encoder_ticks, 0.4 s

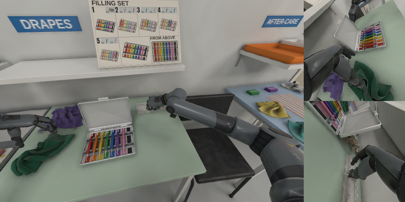R joints 45 54 -50 104 63 -38 -28, 659 -88 846, 50 3 -87, 24 95 17, 5, tips 17 31 124, 25 61 125, 6 44 75, -13 40 66. L joints -3 74 18 107 104 -81 -41, 478 429 911, -1 -1 -100, -58 82 0, 94, tips 17 9 123, 29 -102 125, 6 -102 125, -18 -102 121. Torso joints 554. Base. Head -8 38. Camera 136 -12 1322, 78 -11 -62, -14 -99 0
2565,2659,1477,3233,2764,1611,1728,5,17,31,124,25,61,125,6,44,75,-13,40,66,2013,2892,2256,3260,3231,1123,1577,94,17,9,123,29,-102,125,6,-102,125,-18,-102,121,554,0,0,2048,1957,2481

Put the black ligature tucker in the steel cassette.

2663,2552,1457,2988,2907,1621,1544,5,17,32,124,25,61,124,6,44,75,-13,40,66,2012,2892,2257,3260,3232,1123,1577,94,17,9,124,29,-102,125,6,-103,125,-18,-102,121,554,0,0,2048,1957,2480
